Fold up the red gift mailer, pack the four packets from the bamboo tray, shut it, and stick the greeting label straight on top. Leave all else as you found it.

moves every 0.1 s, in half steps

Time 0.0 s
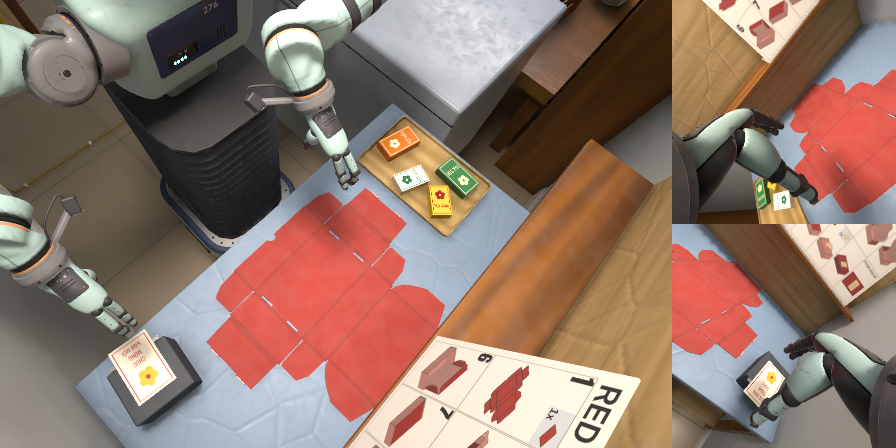C569 R427668276500600501570500429080t513490603i518589604m503589605e354590326 L511651333500600500429500571081t513510603i518411604m503410605e542597407

R499496502 L501496504
R499488504 L499490504e496490501
R498474506498500499500e504474501 L499474504498500499500e485462507
R498456506e504456501 L498456506e478440514
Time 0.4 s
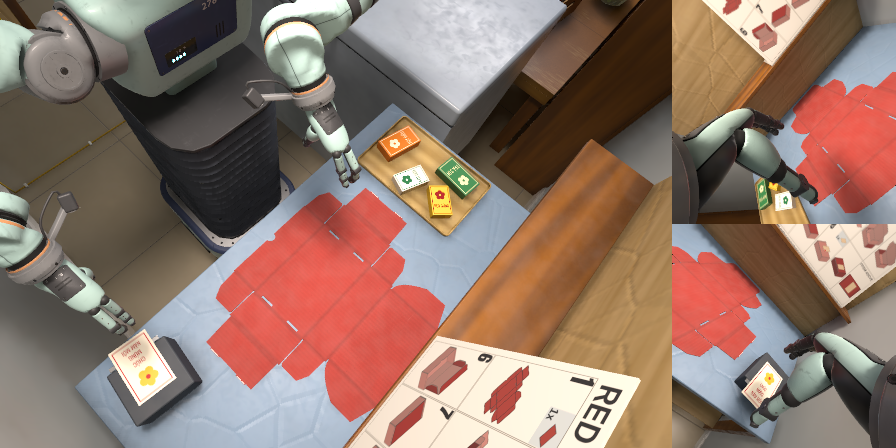C569 R427665276500600500570500429080t513490603i518589604m503589605e354587327 L511648333500600500429501571081t513510603i518411604m503410605e540592408

R498446506e499456497 L497446508e476436513
R499446504e496460494 L498448506e480442510
R499456502e495466490 L501456503e483450507
R501466498e495472483 L503468499e486458504
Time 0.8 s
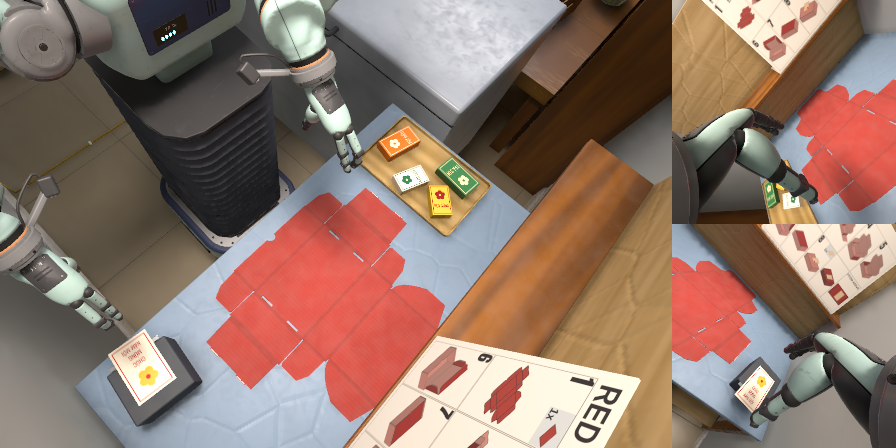C569 R426654276500600500570500429080t513490603i518589604m503589605e353577327 L510637333500600500429501571081t513510603i518411604m503410605e536579411

R503482499e496482482 L503482497e490468499
Re500494487 Le494486498
R501498503500500500500 L501500503502500501500
hold
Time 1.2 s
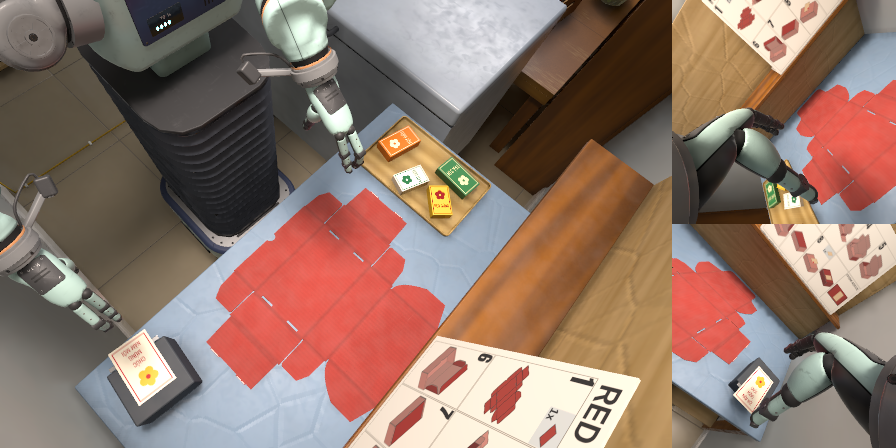C569 R427653275500600500570500429080t513490603i518589604m503589605e353575324 L511637333500600501429500571081t513510603i518411604m503410605e534575411

R501494504
hold
B498501496
B490503485
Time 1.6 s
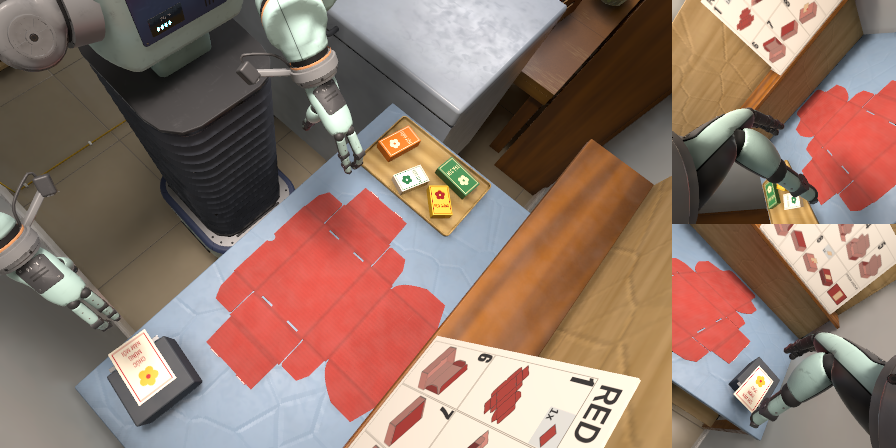C569 R425653276500600500570500428080t513490603i518589604m503589605e352575325 L510637332500600501430499572081t513510603i518411604m503410605e534574411

B482504475
L494492513498500499500 B482504474
B490503484
hold
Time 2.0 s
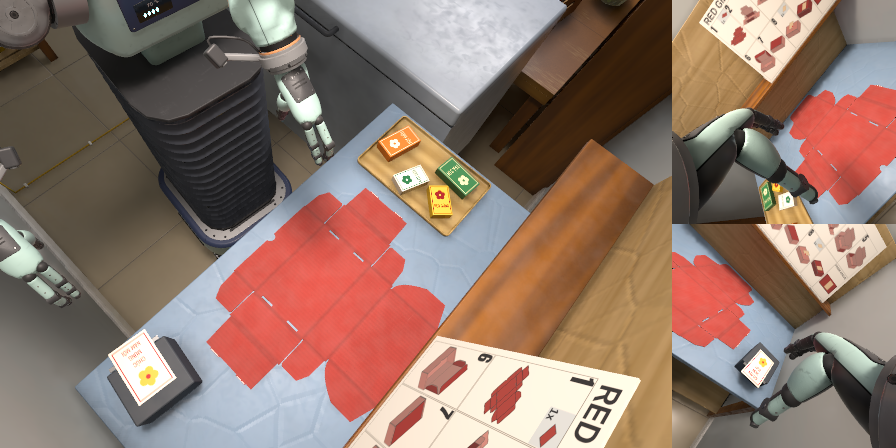C569 R412652284501600499565499424080t513490603i518589604m503589605e343574336 L499635335501600499435501576081t513510603i518411604m503410605e530574410

hold
hold
hold
hold
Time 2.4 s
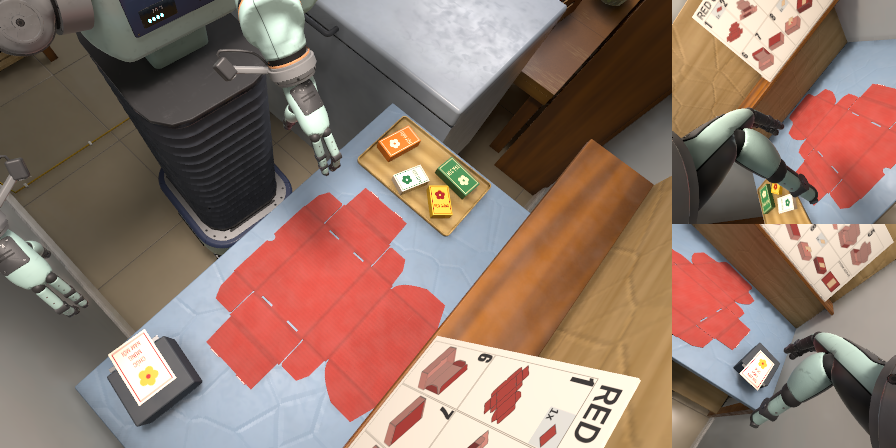C569 R414654281500600501565500424080t513490603i518589604m503589605e343575336 L502637332500600501435499576081t513510603i518411604m503410605e530575409

hold
hold
hold
hold
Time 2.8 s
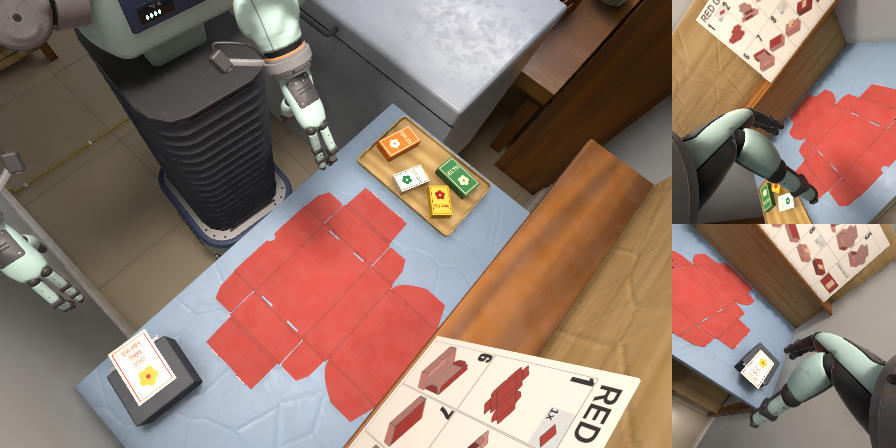C569 R413653283500600500565500424080t513490603i518589604m503589605e343575336 L501636334500600500435500576081t513510603i518411604m503410605e530575410

E501500
E514504
E541511
E569519
